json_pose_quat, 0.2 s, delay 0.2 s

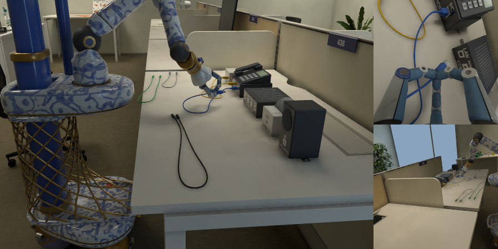R 575 -59 808, 62 30 -73, 62 -76 21, 1, tips 0 -7 133, 6 5 130, -9 7 133. Base. Camera 334 -1367 1195, 8 92 -37, 100 -9 0
{"arm": {"position": [0.575, -0.059, 0.808], "rotation": [0.026, -0.862, -0.346, -0.370], "gripper": 0.001, "thumb": [0.000, -0.007, 0.133], "index": [0.006, 0.005, 0.130], "middle": [-0.009, 0.007, 0.133]}, "base": [0.000, 0.000, 0.000]}

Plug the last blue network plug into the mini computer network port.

{"arm": {"position": [0.622, -0.054, 0.793], "rotation": [-0.012, -0.897, -0.245, -0.368], "gripper": 0.000, "thumb": [0.000, 0.003, 0.125], "index": [-0.004, -0.002, 0.122], "middle": [0.004, -0.002, 0.121]}}
